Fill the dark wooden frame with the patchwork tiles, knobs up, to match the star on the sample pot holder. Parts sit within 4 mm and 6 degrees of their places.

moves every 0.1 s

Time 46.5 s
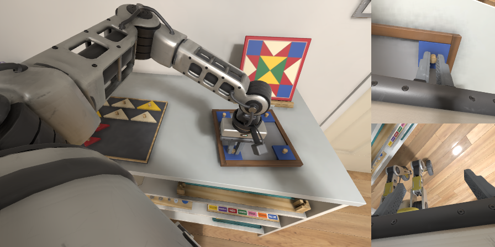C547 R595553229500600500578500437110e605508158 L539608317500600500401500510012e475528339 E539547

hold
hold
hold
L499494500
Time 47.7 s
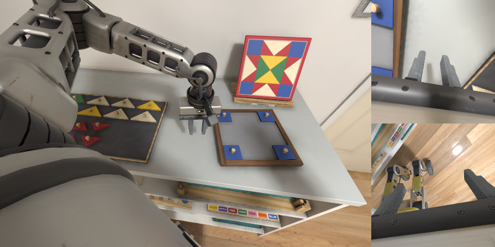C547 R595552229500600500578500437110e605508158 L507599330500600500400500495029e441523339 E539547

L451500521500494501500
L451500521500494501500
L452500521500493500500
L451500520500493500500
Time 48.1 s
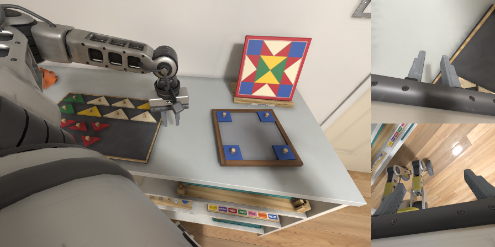C547 R595552229500600500578500437110e605508158 L485599340501600500401501485029e418527329 E539547

L451500520500493501500
L452500521500494501500
L452500521500494501500
L452500520500493501500
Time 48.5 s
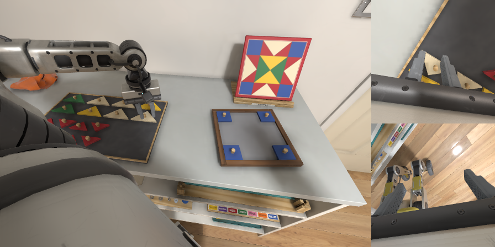C547 R595552229500600500578500437110e605508158 L463598349500600500403500475029e402532316 E539547

L452501520500493501500
L452501521500493500500e484509476
L451502521500493500500e487510479
L454504519501494500500e492508485
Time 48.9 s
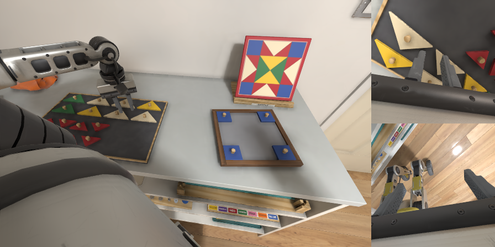C547 R595552229500600500578500437110e605508158 L442599358501600500406500465029e395536305 E539547

L460506517501495501500e494504489
L469508514500496501500e497503494
L481509509500497501500e499501498
L491508504
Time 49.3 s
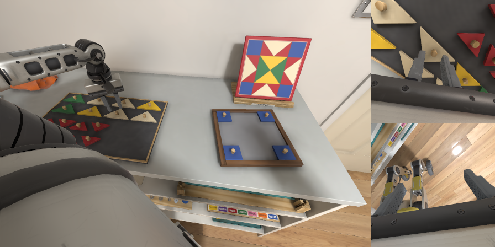C547 R595553229500600500578500437110e605508158 L430603363500600500408500460029e393538302 E539547

L497504501
hold
hold
L500505500
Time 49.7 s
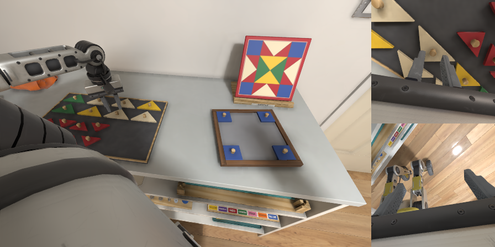C547 R595553229500600500578500437110e605508158 L430604363500600500408500460029e393538302 E539547

L501511500
L501512500
L501510500
L500507500
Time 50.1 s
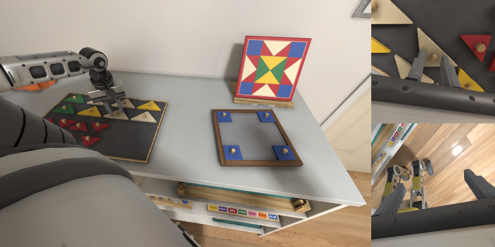C547 R595553229500600500578500437110e605508158 L430609363500600500408500460029e394537303 E539547

L500503500
L500501500
L500500500500500500471
hold
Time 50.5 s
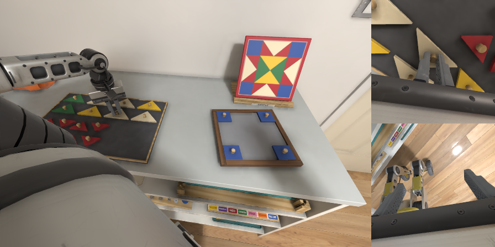C547 R595553229500600500578500437110e605508158 L430609363500600500408500460013e394537303 E539547

L500500500
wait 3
L501488499
L507476498
L525475491500499500500
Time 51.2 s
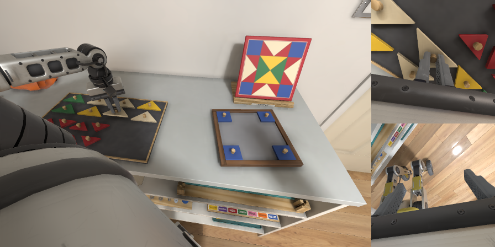C547 R595553229500600500578500437110e605508158 L431604362500600500408500460012e393537302 E539547

L545479484
L555487480500499500500
L558494479500498499500
L559498478500498499500
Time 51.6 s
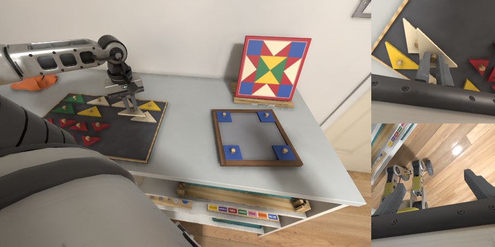C547 R595553229500600500578500437110e605508158 L454598354499600501409500458012e398534310 E539547

L559500478499498499500
L559500478499498499500
Re500500500 L560500478500498500500e540484536
L559500479500498500500e546481535
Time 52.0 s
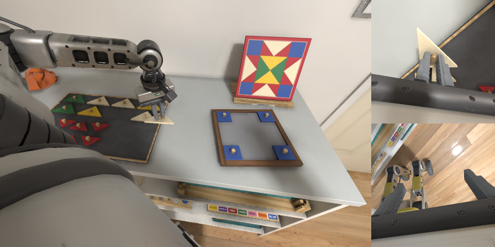C547 R595553229500600500578500437110e605508158 L480598344499600500411499455012e413528325 E539547

L559499479500498499500
L559501478500498499500
L559501479500498499500
L560500479
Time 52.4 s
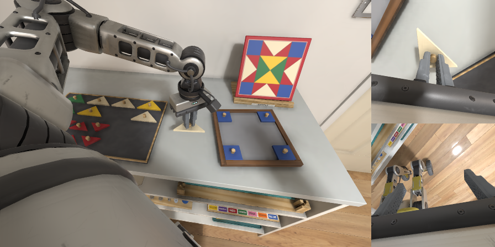C547 R595552229500600500578500437110e605508158 L506598335499600500412499452012e438523338 E539547

L560499478500498499500e562495511
L559500478e564494504
L559500479500498499500
L559501479
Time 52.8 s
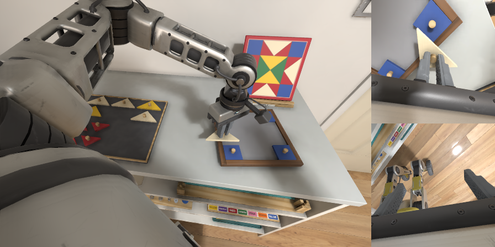C547 R595552229500600500578500437110e605508158 L533597325499600500413500450012e466521340 E539547

L558502479500498499500
L551504482
L542505485500499499500
L528507490
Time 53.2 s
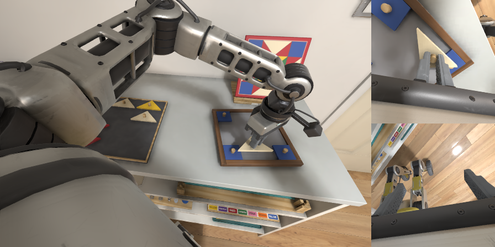C547 R595552229500600500578500437110e604508158 L556599317500600500415500448012e489524334 E539547

L515508496
L506506499500500500500
hold
hold
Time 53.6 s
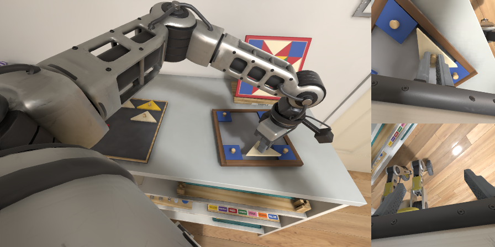C547 R595552229500600500578500437110e605508158 L560601315500600500415500448012e493526333 E539547

hold
hold
L500505501
L501511500
L501512500
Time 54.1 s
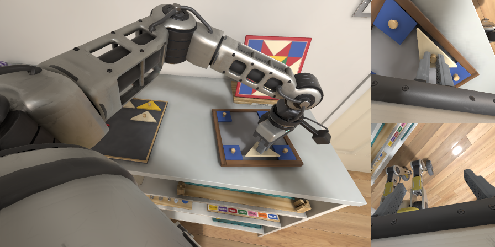C547 R595552229500600500578500437110e605508158 L560604315500600500415500448012e493527332 E539547

L500510500
L500507499
L500505498
L500504498
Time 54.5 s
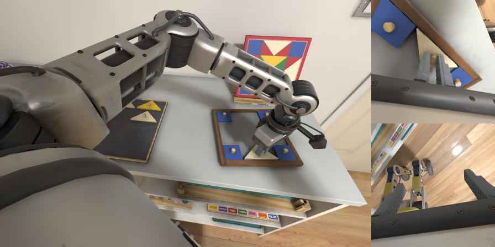C547 R595552229500600500578500437110e605508158 L560607315500600500415500448012e494529332 E539547

hold
L500501500
hold
hold
L500501500500500500517
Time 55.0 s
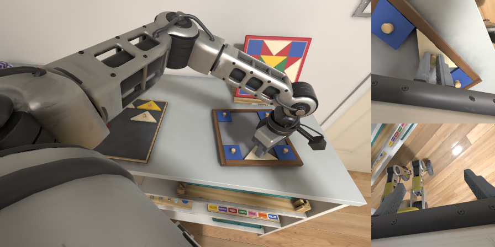C547 R595552229500600500578500437110e605508158 L560608315500600500415500448012e494530332 E539547

hold
hold
hold
L498493501
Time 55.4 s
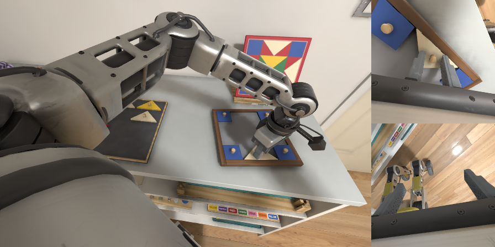C547 R595552229500600500578500437110e605508158 L560608315499600500415500448029e494530332 E539547

L495482502
L483478507499500499500
L466482515499501499500e463484515
L455489521498502499500
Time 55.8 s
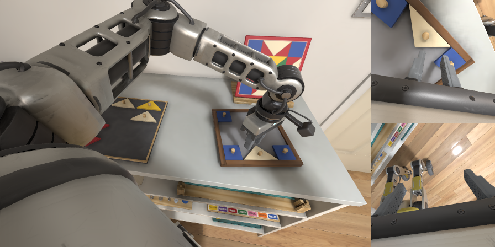C547 R595552229500600500578500437110e605508158 L549600320501600499414500449029e485525336 E539547

L452494521498502499500
L450498521498502500500
L450499522498502500500
L451500522498502500500
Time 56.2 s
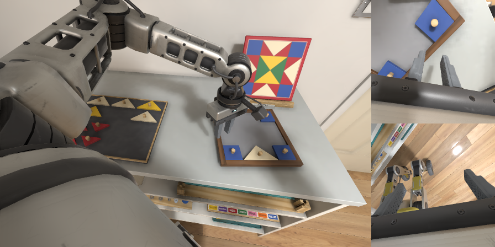C547 R595552229500600500578500437110e605508158 L527599329503600496413500452029e460523341 E539547

L451500521499502500500e446500497
L450500521499502500500e447499492
L450500522498502499500e449503488
L451500522498502500500e450505485
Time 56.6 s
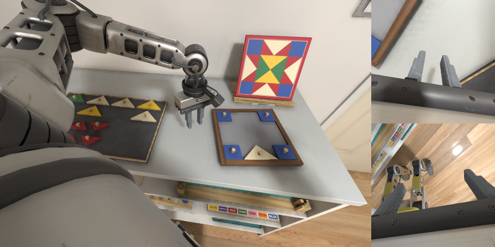C547 R595552229500600500578500437110e605508158 L505598339504600493411501454029e436524337 E539547

L451500522498502500500
L451501521498502500500
L450500521498502500500
L451500522
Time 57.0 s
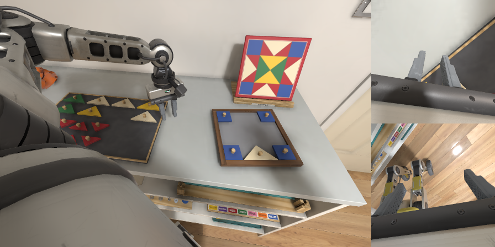C547 R595552229500600500578500437110e605508158 L485599347505599491410500457029e417528328 E539547

L451501522498501500500
L453503520498502500500
L457506518499502499500
L467508514499502500500
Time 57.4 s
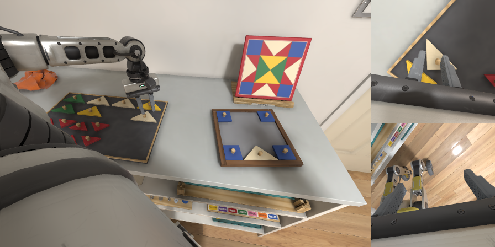C547 R595552229500600500578500437110e605508158 L463600357506599488409500459029e406531319 E539547

L480509509
L490508505
hold
hold
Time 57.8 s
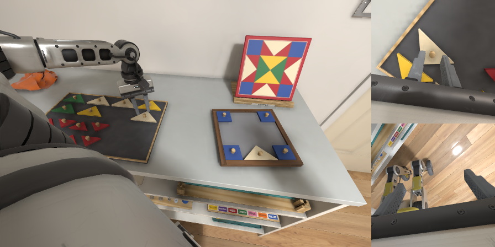C547 R595552229500600500578500437110e605508158 L459603358505599487408500460029e404532318 E539547

hold
hold
L501506500
L501511500
L500512500
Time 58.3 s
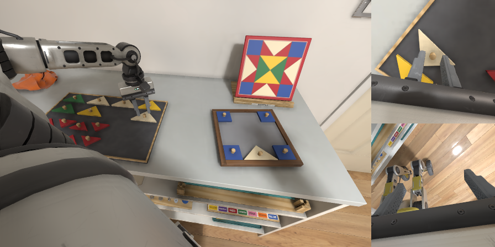C547 R595552229500600500578500437110e605508158 L459605358505599487408500460029e405532318 E539547

L500511500
L500507500
L500503500
hold
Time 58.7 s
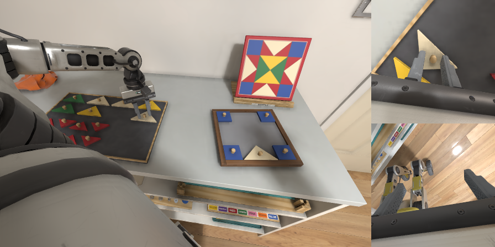C547 R595552229500600500578500437110e605508158 L459609358505599487408500460029e406532319 E539547

hold
L500500500500500500471
hold
hold
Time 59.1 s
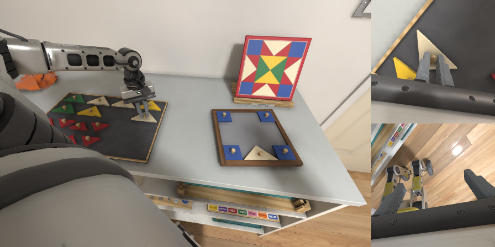C547 R595552229500600500578500437110e605508158 L459609358505599487408500460012e406532319 E539547

hold
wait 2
L502488500500499500500
L507476499500497500500
L527475495500489500500
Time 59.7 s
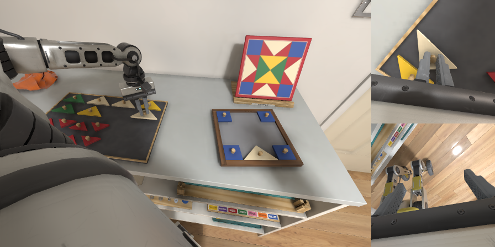C547 R595552229500600500578500437110e605508158 L460603358505599488409500458012e405532318 E539547

L549479492500481500500e519492517
L560487491500478500500e529488524
L562494490500476499500e536488526
L563498489500475499500
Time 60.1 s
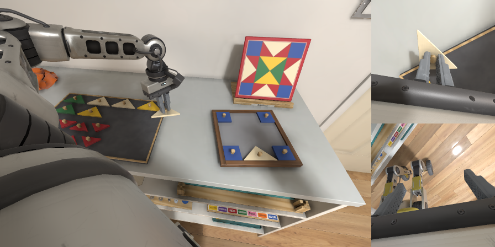C547 R595553229500600500578500437110e605508158 L485598354509599490427500431012e417528328 E539547

L563499490500475499500
L563500490500475499500
L563501490500475499500
L563500490500475499500e554492514
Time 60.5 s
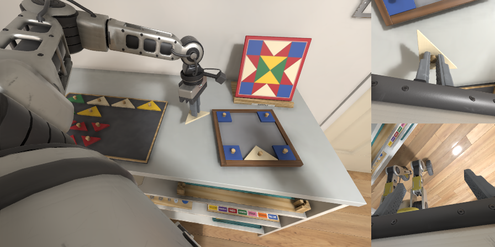C547 R595552229500600500578500437110e605508158 L513597350512599494458500409012e438525338 E539547

L563500490500474500500
L563500490501474500500
L563501490501475499500
L563500491500475499500
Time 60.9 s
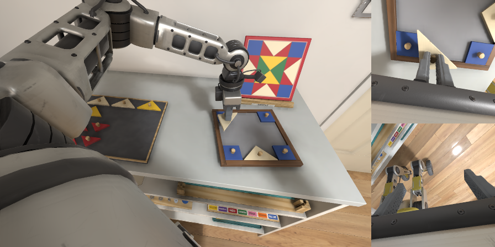C547 R595553229500600500578500437110e605508158 L541597345513599500496500400012e465523340 E539547

L563500491500475499500
L562500491501475499500
L560502491501476500500
L554504492500478500500
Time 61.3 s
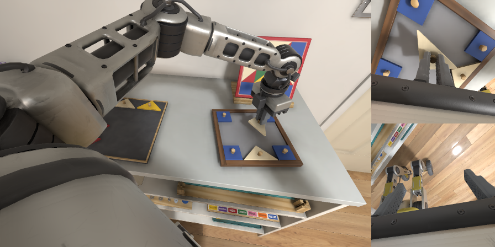C547 R595553229500600500578500437110e605508158 L569598341512599504533500406012e492526333 E539547

L544506493500482499500
L529507496501488499500
L517508499501493500500
L507506501
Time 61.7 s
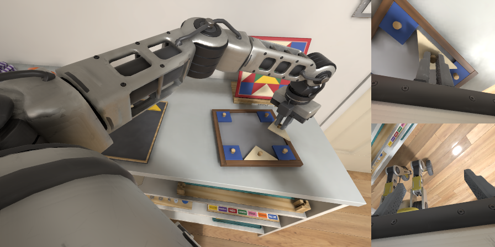C547 R595553229500600500578500437110e605508158 L583601338511599507551500414012e508531323 E539547

hold
hold
hold
hold
hold
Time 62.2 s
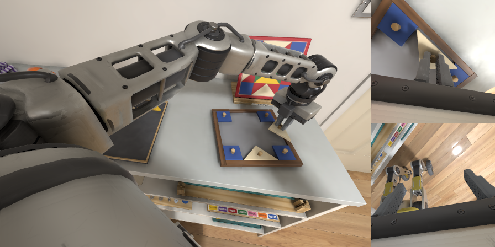C547 R595553229500600500578500437110e605508158 L584601339511599507552500414012e508531322 E539547

L500506501500499500500
L500512501
L500513500
L501509500
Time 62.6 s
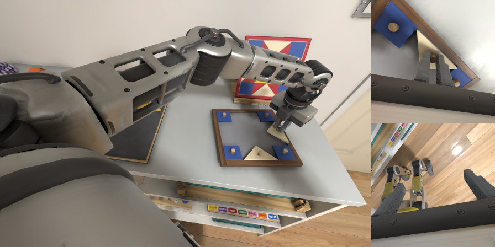C547 R595553229500600500578500437110e605508158 L584605339511599507552500415012e509534322 E539547

L501506500
L502505499
L502504499
L501503500
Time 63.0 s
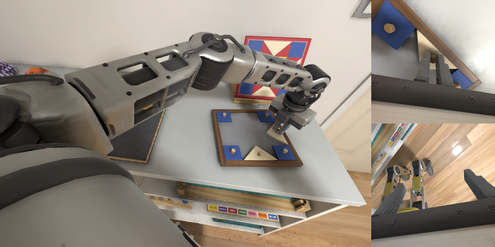C547 R595553229500600500578500437110e605508158 L584608339511599507552500415012e510535321 E539547

L501502500500500499500
hold
L501501500
hold
L501501500500500500517
hold
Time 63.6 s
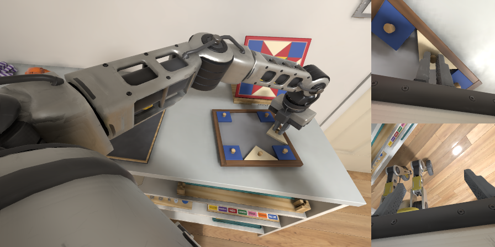C547 R595553229500600500578500437110e605508158 L584608339511599507552500415012e510535321 E539547

hold
hold
hold
hold
hold
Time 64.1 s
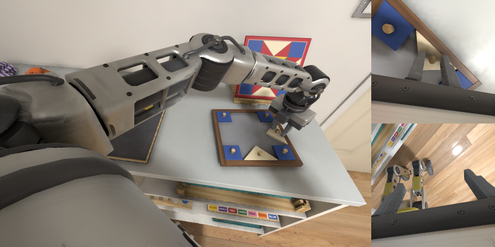C547 R595553229500600500578500437110e605508158 L584608339511599507552500415029e510536321 E539547

hold
L499498501
L496488501500501500500
L489479503500503500500
L470479508500509501500e468476524
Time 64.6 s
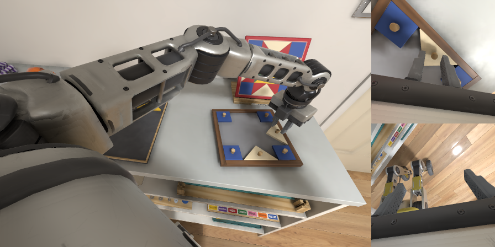C547 R595553229500600500578500437110e605508158 L582603339512599507550500414029e506532324 E539547

L450485514499514501500
L440492517499517501500
L438497517499518502500
L437499516499518503500
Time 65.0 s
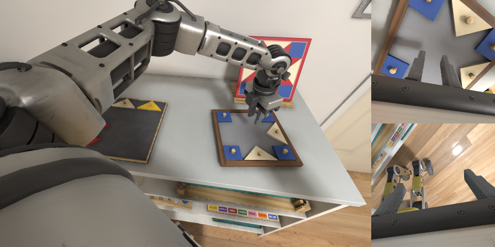C547 R595553229500600500578500437110e605508158 L558599346512599504528500404029e483524337 E539547

L437500516499519503500
L437501517499519502500
L437501517499518502500e445498503
L437500517500518502500e446497498
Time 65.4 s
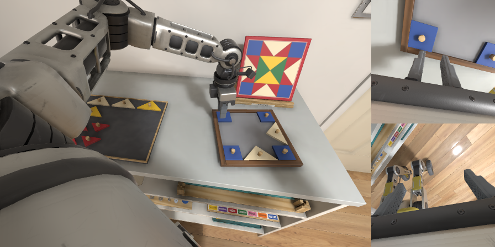C547 R595553229500600500578500437110e605508158 L533599352510600501504500400029e457523341 E539547

L437500517500518502500
L437501517500518503500
L438501517500518503500
L438500518500518502500
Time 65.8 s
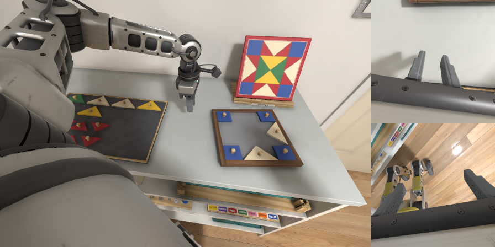C547 R595552229500600500578500437110e605508158 L502599361506600498473500404029e434524337 E539547

L438500518500518502500
L438500517501518502500
L438500517501518502500
L438500517501519502500
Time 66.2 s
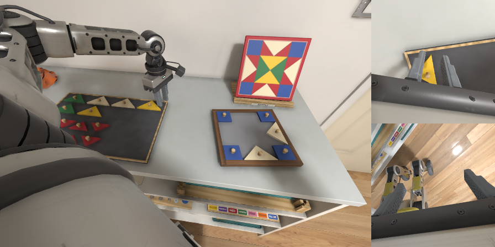C547 R595552229500600500578500437110e605508158 L478599367504600498450501413029e416528327 E539547

L438500518501519502500
L438501518501518502500
L440503517501518502500
L447505515501516502500
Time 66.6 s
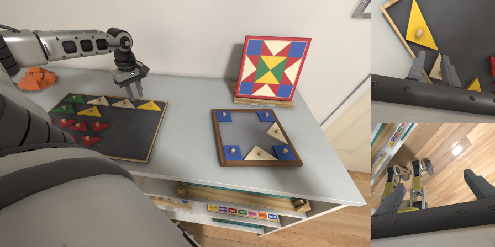C547 R595552229500600500578500437110e605508158 L447599376501600499426500433029e405531319 E539547

L456507512501513501500
L471509509501509501500
L484510505501505501500
L494506502
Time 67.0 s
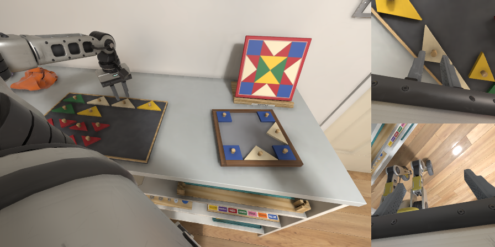C547 R595552229500600500578500437110e605508158 L433602380500600500417500444029e403532316 E539547

hold
L500500500
hold
L500501500
L501506500
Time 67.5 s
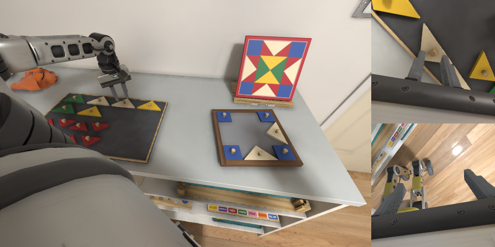C547 R595552229500600500578500437110e605508158 L432604380500600500417500444029e403532316 E539547

L501511500
L500512500
L500510500
L500507500
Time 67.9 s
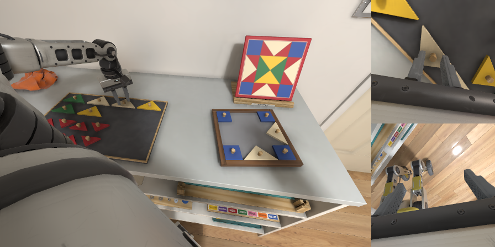C547 R595552229500600500578500437110e605508158 L432609380500600500417500444029e404532317 E539547

hold
L500501500
L500500500500500500471
hold
